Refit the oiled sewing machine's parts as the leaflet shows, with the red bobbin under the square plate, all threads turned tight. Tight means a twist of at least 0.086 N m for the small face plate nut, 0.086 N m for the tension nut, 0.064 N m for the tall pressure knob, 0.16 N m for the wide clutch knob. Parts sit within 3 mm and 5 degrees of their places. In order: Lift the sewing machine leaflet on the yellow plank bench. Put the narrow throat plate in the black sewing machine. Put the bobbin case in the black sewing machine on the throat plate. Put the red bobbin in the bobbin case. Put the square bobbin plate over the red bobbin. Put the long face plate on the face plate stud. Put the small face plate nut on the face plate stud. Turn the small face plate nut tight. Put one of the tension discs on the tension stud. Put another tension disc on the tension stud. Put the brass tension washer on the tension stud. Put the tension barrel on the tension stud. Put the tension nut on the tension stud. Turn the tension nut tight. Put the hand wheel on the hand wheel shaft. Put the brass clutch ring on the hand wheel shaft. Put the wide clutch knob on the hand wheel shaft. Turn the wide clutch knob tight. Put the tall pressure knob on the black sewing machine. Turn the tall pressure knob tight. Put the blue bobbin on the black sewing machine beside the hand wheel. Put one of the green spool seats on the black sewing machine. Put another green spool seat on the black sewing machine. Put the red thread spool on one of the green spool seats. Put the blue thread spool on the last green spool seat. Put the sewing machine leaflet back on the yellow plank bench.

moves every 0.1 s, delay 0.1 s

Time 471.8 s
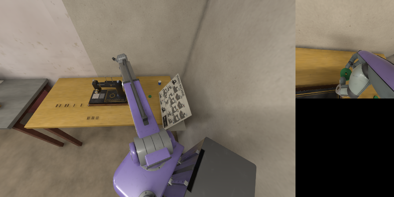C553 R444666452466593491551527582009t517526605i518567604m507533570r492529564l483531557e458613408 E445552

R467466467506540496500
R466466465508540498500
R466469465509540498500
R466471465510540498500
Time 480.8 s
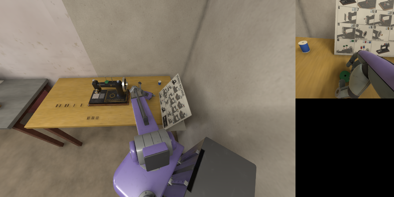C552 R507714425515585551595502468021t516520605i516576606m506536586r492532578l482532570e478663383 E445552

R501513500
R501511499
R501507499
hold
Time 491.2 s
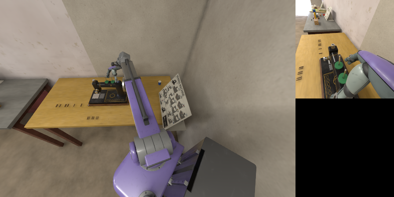C553 R426653421479589459423511563093t515491622i524603619m506604623r491531578l482532570e467609403 E445552

R534483517509492494500t500511500i500490503m500490500
R542487521512489494500t500511500i500490502m500489500
R547493524515487495500t500511500i500489501m500489500
R550503525517485496500t500509500i500489501m500489500
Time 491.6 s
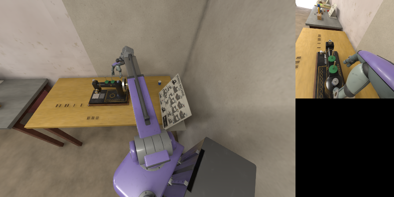C553 R438647428490594468418510556070t515505622i524591623m506590623r491531578l482532570e474602407 E445552

R550510524518485497500t500507500i500489500m500493500
R548519520518484498500t499505500i500497500m500495500
R547526516518482498500t500505500i500499500m500496500
R543533507516478498500t500499500i500498500
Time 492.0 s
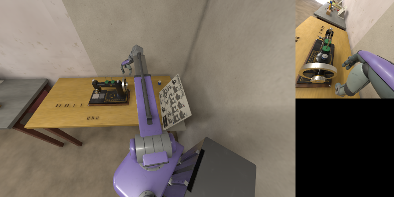C553 R458651438498599490408502539049t515515622i524578623m506580623r491531578l482532570e489604411 E445552

R538538497513474499500t500500499i500498500
R532543487509470499500t500501500
R524544480505468498500t500501500i500498500m500498500
R518544475501466497500t500506499i500495499m500496499r500499498l501500499
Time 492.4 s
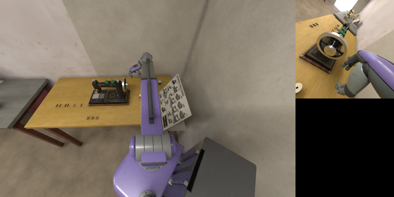C553 R474666439499600508400499506045t515517622i524577623m506577623r491531578l482532570e503616411 E445552

R515543473499466497500t500501500i500499500m500501500r499500500l500500501
R513543472496467497500m500502500r500500501
R512543472494468497500r500500501
R510541475494472497500i500501500
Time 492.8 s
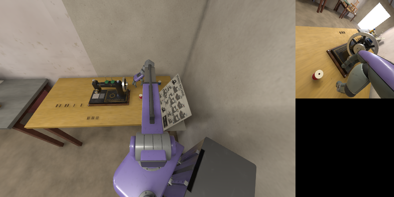C553 R480684428499600508408502462042t515519622i524576623m506576623r491531578l481532571e505631414 E445552

R508537480494478498500
R505530488496487498500
R502523495498494499500
R500512499
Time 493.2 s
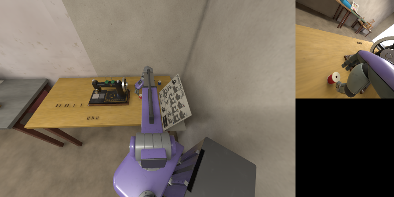C553 R484699420500600500424500435043t515518622i524576623m506577623r491531578l481532571e503644416 E445552

hold
hold
R500499499
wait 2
R500507500
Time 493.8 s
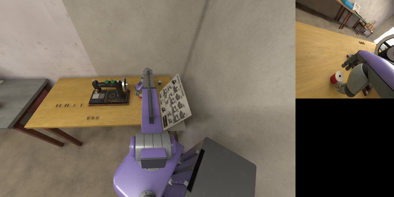C553 R484702420500600500425500434043t515518622i524576623m506577623r491531578l481532571e503647416 E445552

R501514500
R501517499
R500515499
R500509499
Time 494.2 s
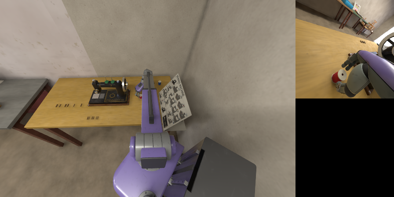C553 R484707420500600500425500434043t515518622i524576623m506577623r491531578l481532571e503651417 E445552

hold
hold
hold
Rt500503500i500496500m500496500
Rt500507500i500492500m500493500
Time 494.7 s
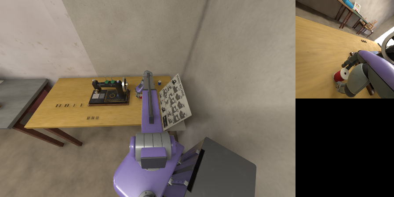C553 R484709420500600500425500434043t515518622i524576623m506577623r491531578l481532571e503653417 E445552

R500500500t500510500i500490500m500490500
Rt500511500i500492500m500490500
Rt500509500i500493500m500495500
Rt500499500i500497500m500499500
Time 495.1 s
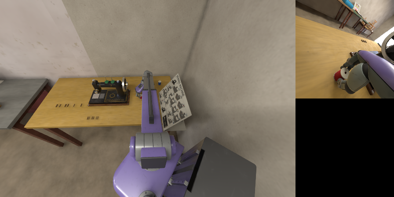C553 R484709420500600500425500434024t515527622i524567623m506566623r491531578l481532571e503653417 E445552

Rt501505498i499495499m500497499r500500498l501500499
Rt501512495i499493498m500494497r500499496l502499496
Rt501512496i499494499m500496498r500499496
R500499499t501512497i499493499m500495498r500499496l502500496
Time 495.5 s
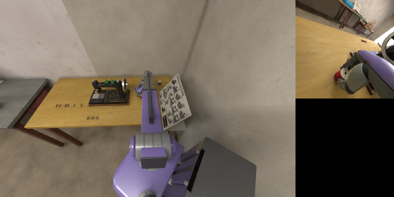C553 R484709420500600500425500434023t515527622i524565623m506565623r491531576l482531568e503653417 E445552

R500497499r500499496l502500496
R500495499r500499496l502500496
R500492500i499494499r500499496l501499496
R500490500t502513496i499495499r500499496l501499496
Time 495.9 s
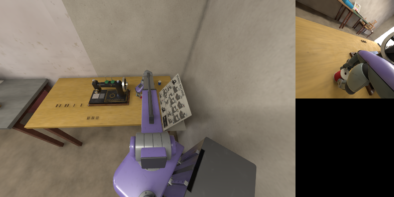C553 R484708420500600500425500434023t515527622i524564623m506565622r492530572l483531563e503652416 E445552

R500488500m500496499r500499496l500500496
R500488499r500499496
R500489499r500500496
R500491499r500500496l500501498
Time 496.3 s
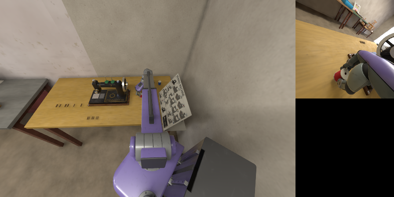C553 R484704420500600500425500434023t515527622i524564623m506565623r492528568l483531558e503649416 E445552

hold
hold
Rr500500497
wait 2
R499487500500501500500
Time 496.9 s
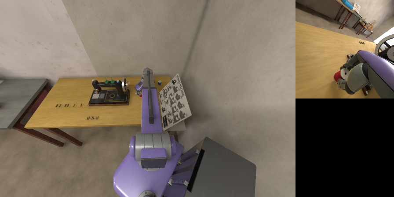C553 R484702420500600500425500434023t515527622i524564623m506565623r492528564l483531556e503647416 E445552

R497473502501502500500
R490457506504507500500
R483446510506513501500
R477439512508518502500t503514496i499494499m500495498
